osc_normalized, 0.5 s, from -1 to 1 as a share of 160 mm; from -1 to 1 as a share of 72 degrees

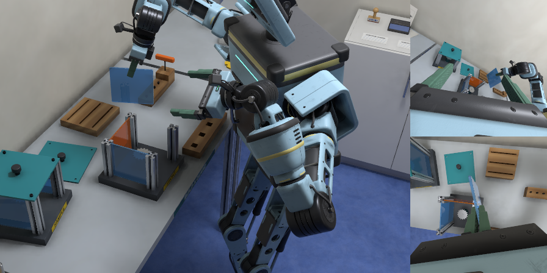R 397 -259 327, 30 -14 -94, -42 -91 0, 5. L 378 196 530, 61 -73 -29, -63 -68 39, 110. Base. Camera 792 1301 1325, -31 -72 -62, -93 37 3

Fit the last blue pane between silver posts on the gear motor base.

[-0.244, 0.400, -0.098, -0.001, 0.002, -0.233, 1.00, 0.000, 0.000, 0.000, 0.000, 0.000, 0.000, -1.00, 0.000, 0.000, 0.000]
